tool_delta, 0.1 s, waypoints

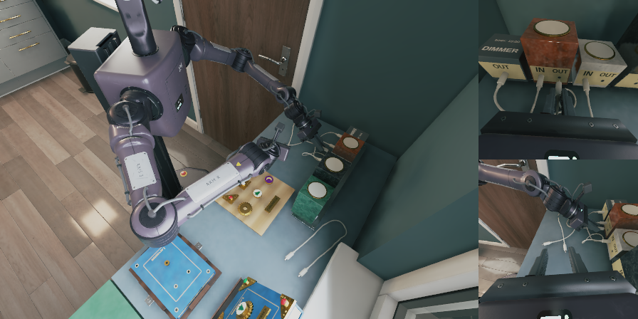R 151 670 577, 35 57 74, 91 0 -42, 40. L 371 791 661, 64 57 -52, -63 1 -77, 11. Base. Camera 835, 0 80 60, 100 0 0

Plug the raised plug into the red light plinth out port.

R500500501500500500500 L501501505500500500489 B500500500
